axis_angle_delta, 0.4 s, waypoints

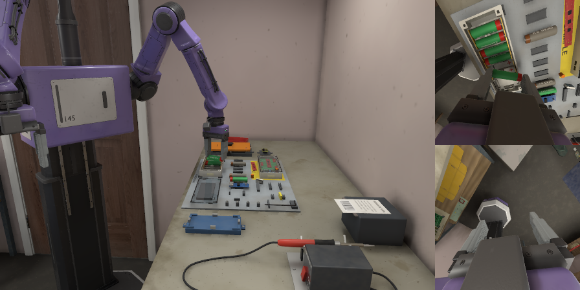R 415 -280 229, 0 0 -100, 0 -100 0, 94. L 313 413 74, 0 0 -100, 98 21 0, 64. Base. Camera 1125 -410 439, -67 69 -27, 72 70 -1

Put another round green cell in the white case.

right position: 0.0 0.0 0.0
left position: -1.7 -0.3 -1.7; rotation: 0.00 0.00 1.00 26.9; gripper: 5.8
base: 0.0 0.0 0.0
